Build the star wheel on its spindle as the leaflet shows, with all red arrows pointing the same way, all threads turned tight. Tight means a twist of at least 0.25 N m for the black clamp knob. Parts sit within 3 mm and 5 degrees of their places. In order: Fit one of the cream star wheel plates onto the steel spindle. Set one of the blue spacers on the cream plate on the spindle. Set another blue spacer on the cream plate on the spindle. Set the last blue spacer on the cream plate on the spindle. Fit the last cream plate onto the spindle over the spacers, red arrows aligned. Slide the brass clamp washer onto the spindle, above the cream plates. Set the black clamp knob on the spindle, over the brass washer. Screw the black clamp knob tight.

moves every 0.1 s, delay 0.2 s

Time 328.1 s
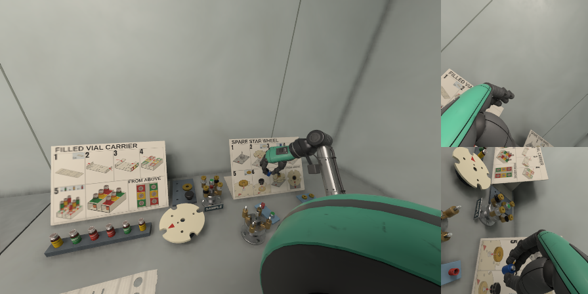C525 R556586376506592539403496525010t516534624i524560626m506558626r490541561l478540555e582598295 L405528280585498553552518417096t515512623i521394624m504394625r487393622l472396602e413598193 E454522

Rt501507498i499494498m500497498 B483464479
Rt501508498i499493498r500500497l500501498 B481460476
Rt502509497r499501498l500501498 B480457474
Rt502510497i499492497r499501498 B479455473
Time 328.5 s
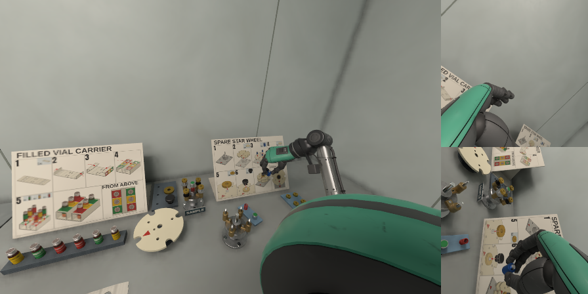C525 R556586376506592539403496525008t515535624i524561626m506556625r490542559l478540553e581598295 L405528280585499552552519417096t515512623i521394624m504394625r487393622l472396602e412598193 E454522

B478453473
Rr500501498l500501499 B478452472
Rt502511497 B478453472
Rt502512496i498491497m500497499 B479455473
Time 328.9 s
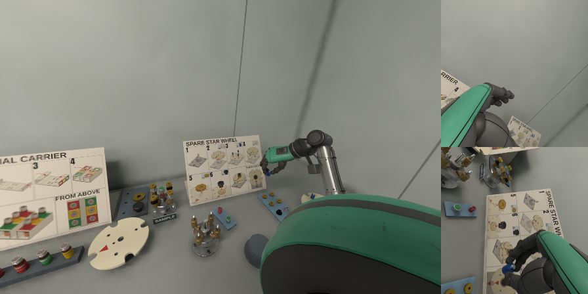C525 R555586376506592538403496525007t515536624i524560626m506556624r490543557l478541552e581598294 L405528280585499552552519416096t515512623i521394624m504394625r487393622l472396602e412598192 E454522

Rt502513496i498490497 B480457475
B482460477
Rt503512496 B484465479
Rt503511497m500498500 B486471482
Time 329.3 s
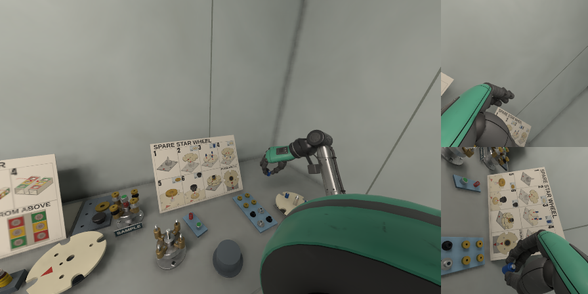C525 R555586376506592538403496525006t515537624i525561626m507556624r490543556l478542551e581598294 L405527280585499552552519416096t515512623i521394624m504394625r487393622l472396602e412598192 E454522

Rt503509497i497491497m500499500 B489476486
B492482490
Rt502507498i498492498m500501500 B495489494
Rt502506498i499493498r500500501
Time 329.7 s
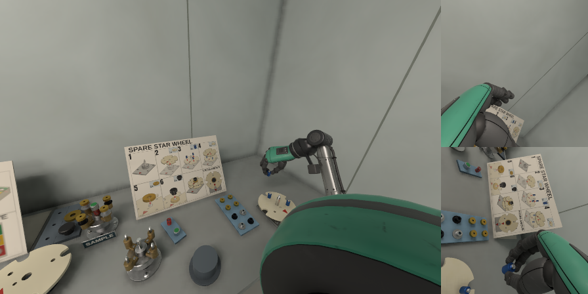C525 R555586376505592538403495525007t516536624i524561626m507556625r490543556l478542551e580598294 L405527280585499552552519416096t515512623i521394624m504394625r487393622l472396602e412598192 E454522

Rl501499501
Rr500499502
Rl501499501
Rt502508498i498492497m500499500
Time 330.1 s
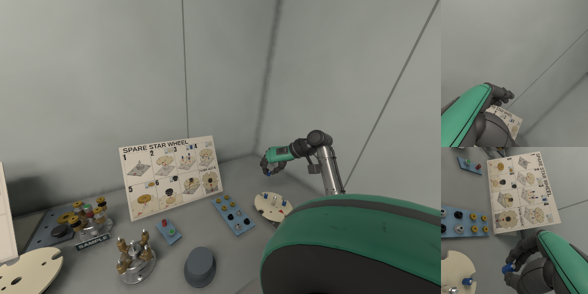C525 R556586376506592538403496525008t516536624i524561626m507557625r490543557l478541552e581598294 L405528280585499553552519417096t515512623i521394624m504394625r487393622l472396602e412598193 E454522

Rt503509497i498491497r500501499
Rt503510497l500501499
hold
Rr500500499
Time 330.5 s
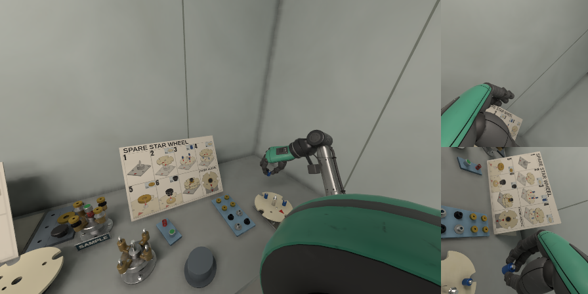C525 R555586376506592538403496525008t516536624i524561626m507556625r490543557l478541552e581598294 L405527280585499552552519416096t515512623i521394624m504394625r487393622l472396602e412598192 E454522

hold
hold
R502497496497498500500e506495501
R504494490492495501500e514486503
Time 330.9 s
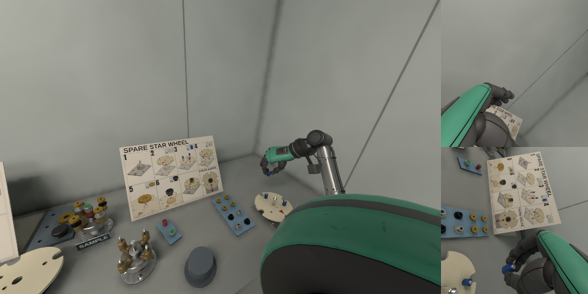C525 R555586376506592538403496525008t516536624i524561626m507556625r490543556l478542551e581598294 L405528280585499552552519417096t515512623i521394624m504394625r487393622l472396602e412598192 E454522

R507502483486490501500t502509497e523480499
R509517478481486501500e528476492
R509535477479486501500e530477485
R508547479481487500500e527478482
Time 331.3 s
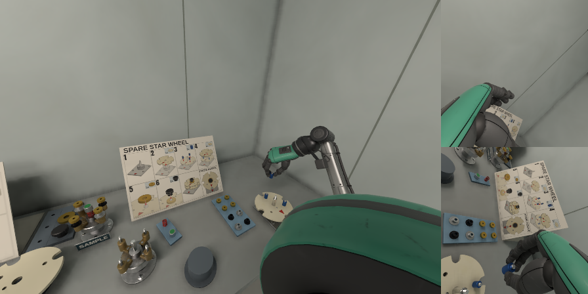C525 R558588369501597523401498513007t516536624i524561626m507556625r490543556l478542551e589591294 L405528280585499552552519416096t515512623i521394624m504394625r487393622l472396602e412598193 E454522

R506553483486490499500e519486483
R504550489491494499500e508496487
R502542494495497500500e501504491
R501532497
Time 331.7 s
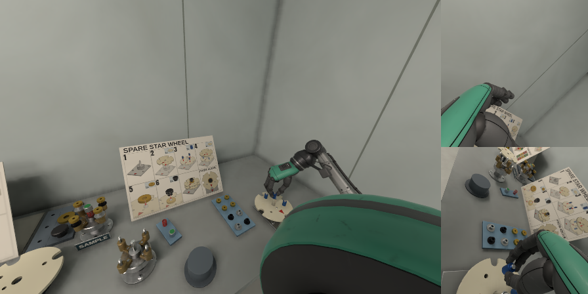C525 R560608362500600502400500499007t516536624i524561626m507556625r490543556l478542551e597585287 L405527280585499552552519416096t515512623i521394624m504394625r487393622l472396602e412598192 E454522

R500520499
R500509500
hold
hold
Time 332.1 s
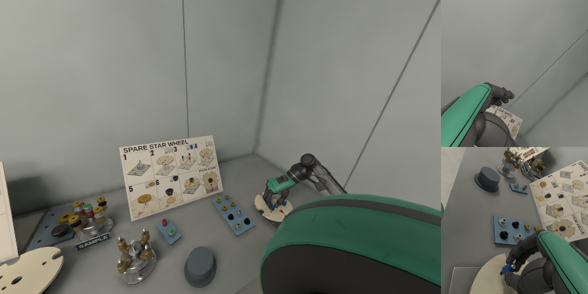C525 R560617361500600500400500498007t516536624i524561626m507556625r490543556l478542551e596587285 L405527280585499552552519416096t515512623i521394624m504394625r487393622l472396602e412598192 E454522

hold
R500499501500500501500
R500500502501500503500
R500501503501500503500
R500504501500500502500
R500505500t503510497
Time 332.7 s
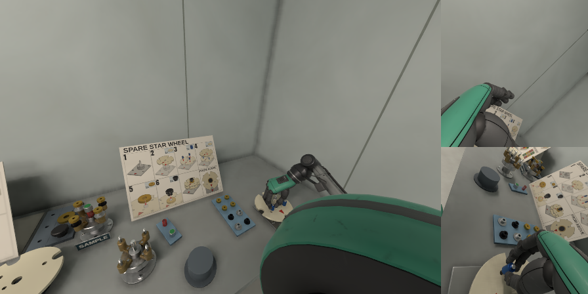C525 R560617361498600501400498498007t516536624i524561626m507556625r490543556l478542551e596587285 L405527280585499553552519417096t515512623i521394624m504394625r487393622l472396602e412598192 E454522

R500505500
R500504500
R500503500
R500503500
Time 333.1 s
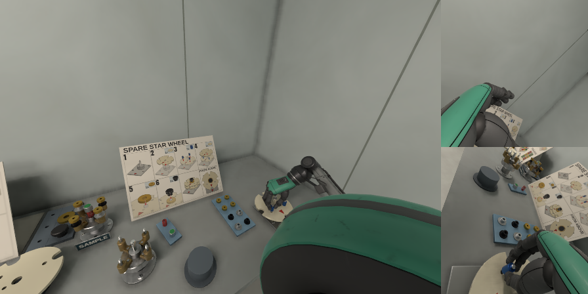C525 R560619362497600500400497498007t516536624i524561626m507556625r490543556l478542551e595588285 L405527280585499552552519417096t515512623i521394624m504394625r487393622l472396602e412598192 E454522

R500503500
R500503500
R500503500
R500502500
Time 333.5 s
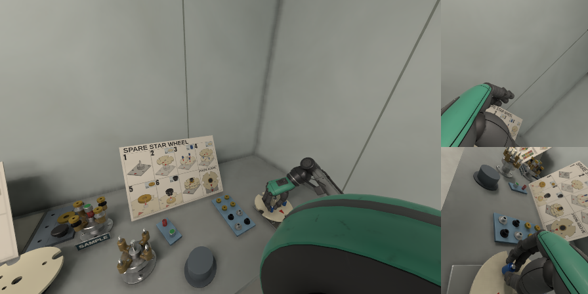C525 R560620362497600501400497498007t516536624i524561626m507556625r490543556l478542551e595588285 L405527280585499552552519417096t515512623i521394624m504394625r487393622l472396602e412598192 E454522

hold
hold
hold
Rt502509498i499492498
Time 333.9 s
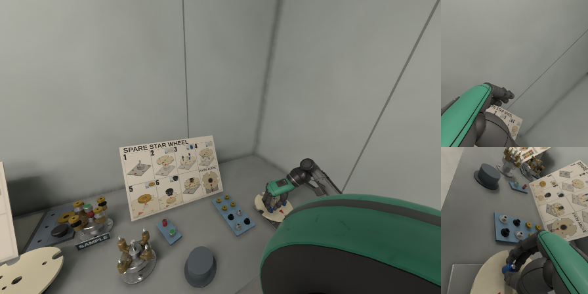C525 R560621362497600501400497498007t516536624i524561626m507556625r490543556l478542551e595588285 L405527280585499552552519417096t515512623i521394624m504394625r487393622l472396602e412598193 E454522

Rt501504499i499496499
R500499500t500499500i499500500m500501500
Ri500501500
Rt500499500i500502500m500502500
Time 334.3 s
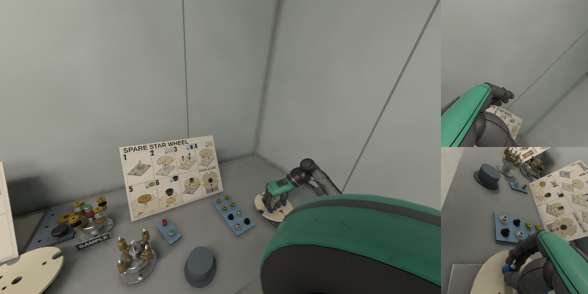C525 R560621362497600501400497498009t516535624i524561626m507556625r490543556l478542551e595588285 L405527280585499552552519417096t515512623i521394624m504394625r487393622l472396602e412598193 E454522

Rt500498500i500502500m500503500
Rt500496500i500504500m500505500
R499496500t500490500i500508499m500511500r500499502l501498502
R495482501501501500500t500485500i500512499m500516500r500498506l500499503
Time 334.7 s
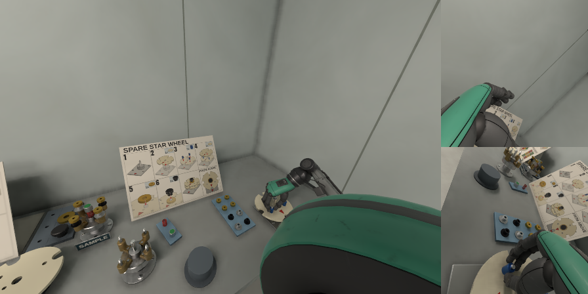C525 R560621362497600501400497498014t516532624i524564626m507560625r490543556l478542551e595588285 L405527280585499552552519416096t515512623i521394624m504394625r487393622l472396602e412598193 E454522

R488468503502504500500t500482500i500516499m500518500r500499504l501498506
R473462506504513500500t499481500i500517500m500518500r500499503l500499505
R459465508506523501500t499481500i500517500m500518500r500500502l500499502
R451472508507529503500t500481500i500517500m500518500l500500502
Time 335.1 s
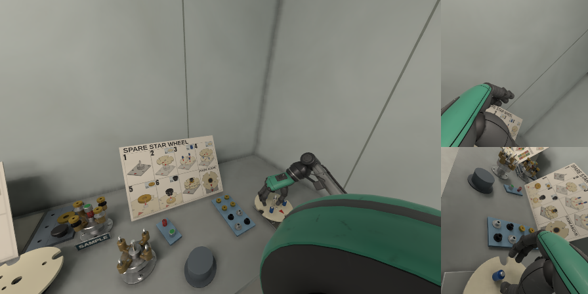C525 R555611363497600504400497505052t515514624i524581625m507580625r490541561l479540556e595588286 L405527280585499552552519416096t515512623i521394624m504394625r487393622l472396602e412598192 E454522

R448478507507531505500t500485500i500513500m500515500r500500502
R445482506506531508500i500509500r500500502
R441483505506530511500r500500502l500500501
R437485502504528513500r500500502l500500501
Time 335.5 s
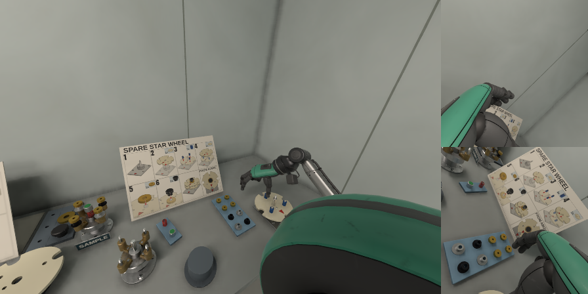C525 R535601366495599514411489544091t515493625i524599625m507599625r490541563l478540558e592592284 L405527280585499552552519416096t515512623i521394624m504394625r487393622l472396602e412598193 E454522

R434487498503527514500
R432489495501525514500
R432490492499523514500r500499501
R433491490498521514500
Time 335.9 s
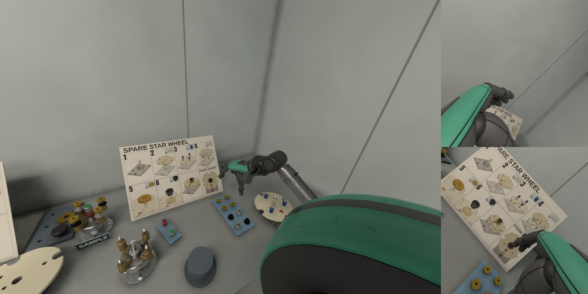C525 R509596366484596521437474573093t515493624i524601626m507600625r490541565l478540559e586596289 L405527280585499553552519417096t515512623i521394624m504394625r487393622l472396602e412598193 E454522

R434492487496519513500
R435492483495516512500
R435493480494514512500
R436494477494512511500
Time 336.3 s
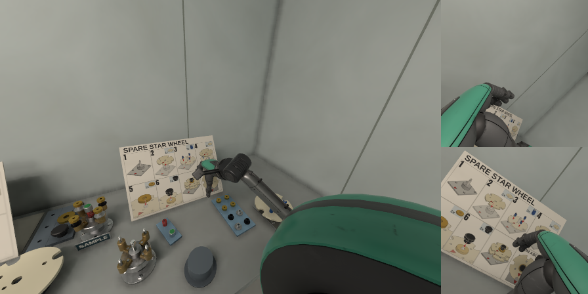C525 R482592361474594522464469588093t515493624i524601626m507600625r490540566l478540559e571600301 L405527280585499553552519417096t515512623i521394624m504394625r487393622l472396602e412598192 E454522

R437495474494510510500
R438495471494508509500
R439497469494505508500
R441497467495502507500
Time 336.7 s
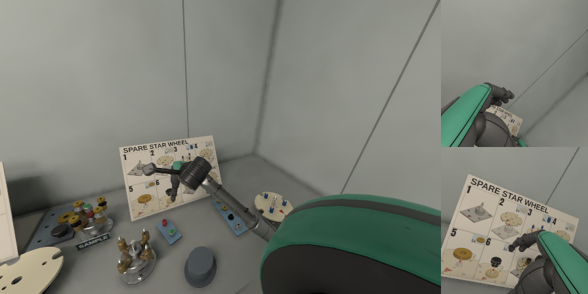C525 R457590351464591519482473595093t515493624i524601626m507600625r490540566l478540559e546605306 L405527280585499553552519416096t515512623i521394624m504394625r487393622l472396602e412598192 E454522

R443498464496500506500
R444499462496499505500
R446501460495498505500e459493493
R447502458494498503500e463486501
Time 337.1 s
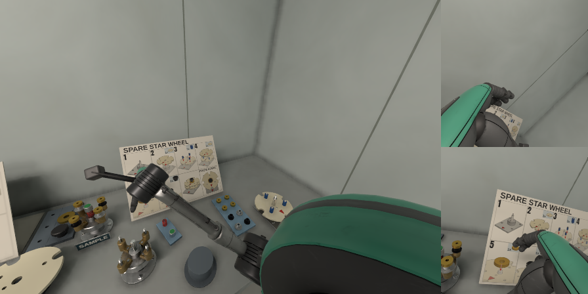C525 R433589337457589514486478596093t515493624i524601626m507600625r490540566l478540559e524606303 L405527280585499552552519416096t515512623i521394624m504394625r487393622l472396602e412598192 E454522

R449504456493498501500e465478510
R451509454492498498500e463473513
R454514454492499496500e461476502
R458522455492499493500e461485485
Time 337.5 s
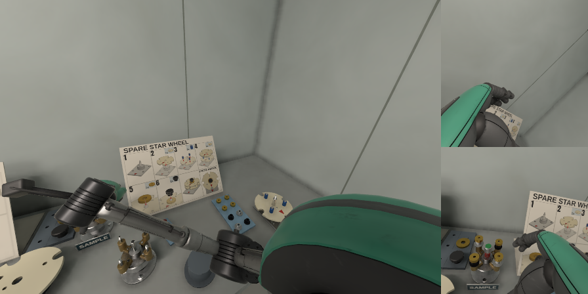C525 R412591319455589505484486598093t515493624i524601626m507600625r490540566l478540559e509598305 L405528280585499553552519417096t515512623i521394624m504394625r487393622l472396602e412598193 E454522

R462530457493499492500e465492473
R472540465495499492500e477495480
R481546475497500494500e489497489
R491542488498500497500e499502496
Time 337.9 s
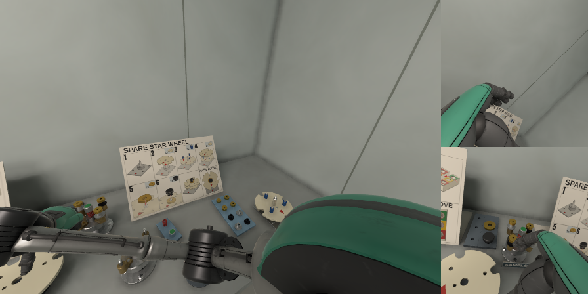C525 R397603302465594497482497598093t515493624i524601626m507600625r490540566l478540559e495593298 L405528280585499552552519417096t515512623i521394624m504394625r487393622l472396602e412598193 E454522

R497532495
R500518499
R500507500
hold
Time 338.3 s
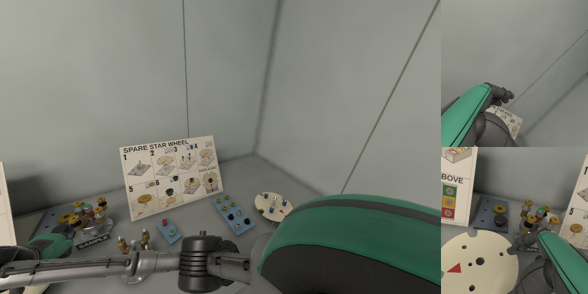C525 R395617299467594495482499598093t515493624i524601626m507600625r490540566l478540559e495594296 L405528280585499552552519416096t515512623i521394624m504394625r487393622l472396602e412598192 E454522

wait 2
Ri499500500m500499500
Rt500499500i497501500m499486499
Rt500497499i494503499m498458484
Rt500496499i493504499m499448461
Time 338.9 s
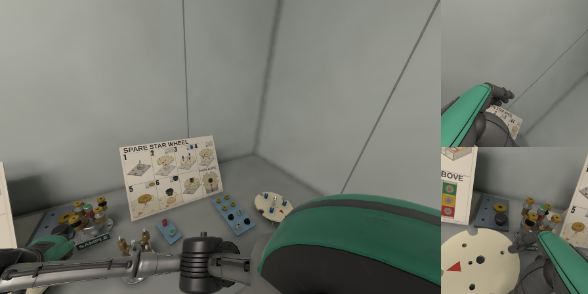C525 R395617299467594495482499598092t515493624i523601626m506597625r490540566l478540559e495594296 L405528280585499552552519416096t515512623i521394624m504394625r487393622l472396602e412598192 E454522

Rt500496499i494503499m501462454
Rm501484465
hold
Rm500499495
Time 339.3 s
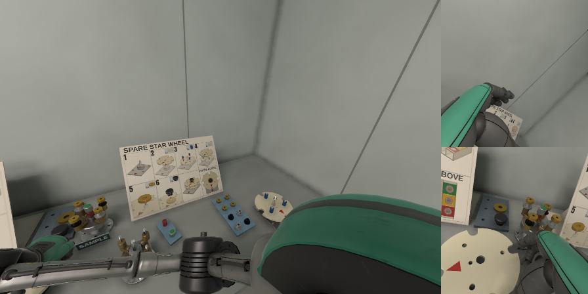C525 R395617299467594495482499598072t515488623i516605624m506545579r490540566l478540559e495594296 L405528280585499552552519417096t515512623i521394624m504394625r487393622l472396602e412598193 E454522

hold
R499503500t500504501i500497501
R497509502e499498501
R495513502t500507502i500497501e499496504
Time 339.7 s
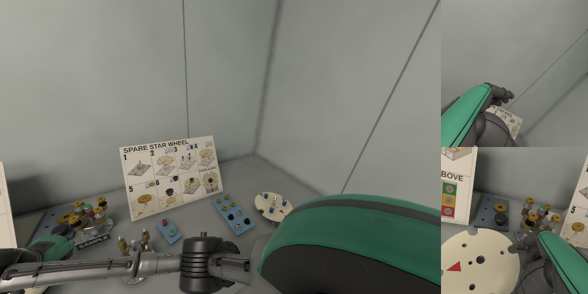C525 R395617299467594495482499598070t515489623i515603625m506544574r490540566l478540559e495595296 L405528280585499552552519417096t515512623i521394624m504394625r487393622l472396602e412598193 E454522

R495512502t500513502i500490502m500500498r500501498l501500499e498495505
R496512500t500501500i500499500m501500500r500501500l501500500e498497503
R496510500i500502499m500500501
R497511500m500500501r500500501
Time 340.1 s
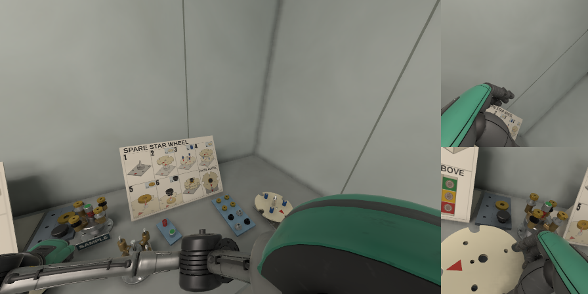C525 R393622300467594495482499598055t515499626i515595627m506544573r490541565l479540559e495593297 L405528280585499553552519417096t515512623i521394624m504394625r487393622l472396602e412598192 E454522

R497510499e498498500
R498508499e498497501
hold
hold
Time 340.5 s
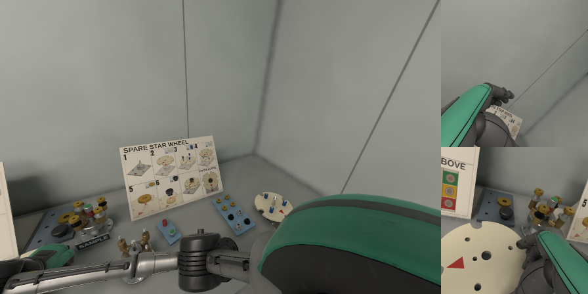C525 R391627300467594495482499598064t515493624i515601625m506544574r490541566l479540559e494593297 L405528280585499553552519417096t515512623i521394624m504394625r487393622l472396602e412598193 E454522

hold
Rt500506500i500493500
hold
Ri500494500
Rt500505500i500494500
Rt500501500i500498500
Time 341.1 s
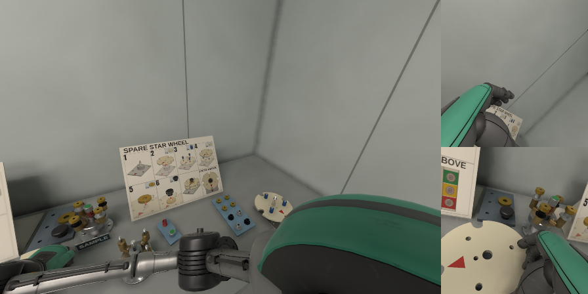C525 R391627300467594495482499598055t515499624i515594625m506544574r490541566l479540559e494593297 L405528280585499552552519417096t515512623i521394624m504394625r487393622l472396602e412598192 E454522

Rt501518501i501482501m500500498r500500499l500500499
Rt501536497i502465497m500500497r500500497l500500497
Rt503549492i504452491m500500497
R500495500m500500497r500500497
R499486500t504548490i505453489m500500497r500500497l500500498
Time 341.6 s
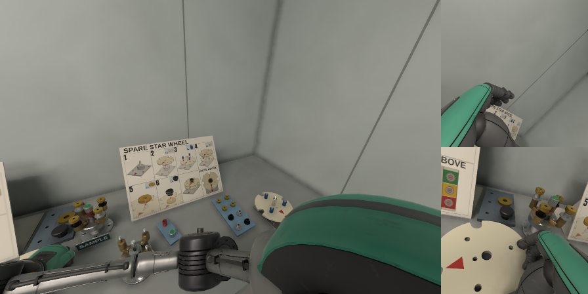C525 R391627300467594495482499598049t515503624i515590625m506544572r490540564l479540557e494593297 L405528280585499552552519417096t515512623i521394624m504394625r487393622l472396602e412598192 E454522

R499473500500501501500m500500497l501501498
R499460500m500500497r500500497l501501498e492484510
R504450502t506545491m500500497r500500497l500501498e493478518
R513442507e498479522
